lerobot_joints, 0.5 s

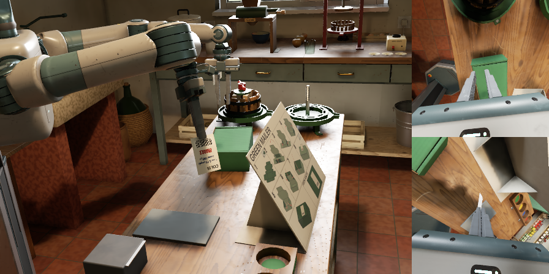R joints 104 25 -109 109 -89 98 73, 568 -184 216, 6 -43 -90, 13 -89 43, 0. L joints 90 26 -92 60 101 -86 -81, 753 192 182, -7 -16 -98, 91 -42 0, 26. Torso joints 736. Base. Camera 284 -1431 747, 21 90 -39, 96 -26 -7
{"right_j1.pos": 104.4, "right_j2.pos": 24.6, "right_j3.pos": -109.1, "right_j4.pos": 108.6, "right_j5.pos": -89.0, "right_j6.pos": 98.1, "right_j7.pos": 72.9, "right_grip.pos": 0, "left_j1.pos": 90.2, "left_j2.pos": 25.7, "left_j3.pos": -92.4, "left_j4.pos": 60.2, "left_j5.pos": 101.0, "left_j6.pos": -86.2, "left_j7.pos": -81.1, "left_grip.pos": 20, "t1.pos": 736.3, "forward.pos": 0.0, "left.pos": 0.0, "turn_left.pos": 0.0}

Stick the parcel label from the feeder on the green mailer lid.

{"right_j1.pos": 105.0, "right_j2.pos": 9.8, "right_j3.pos": -113.8, "right_j4.pos": 105.4, "right_j5.pos": -110.9, "right_j6.pos": 91.5, "right_j7.pos": 42.7, "right_grip.pos": 0, "left_j1.pos": 90.1, "left_j2.pos": 25.7, "left_j3.pos": -92.4, "left_j4.pos": 60.2, "left_j5.pos": 101.0, "left_j6.pos": -86.1, "left_j7.pos": -81.1, "left_grip.pos": 20, "t1.pos": 737.2, "forward.pos": 0.0, "left.pos": -0.1, "turn_left.pos": 0.0}
